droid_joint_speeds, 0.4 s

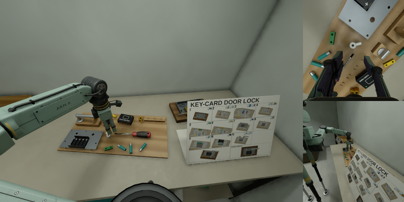R joints -82 109 92 116 -107 -80 -148, 627 166 849, 0 0 -100, 91 42 0, 51. Torso joints 612. Base. Camera 239 -8 1349, 74 -8 -66, -10 -99 0

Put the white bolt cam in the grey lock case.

[-0.10, -0.01, 0.14, -0.01, 0.07, 0.12, -0.35, 0.58, 0.000, 0.000, 0.000, 0.000]
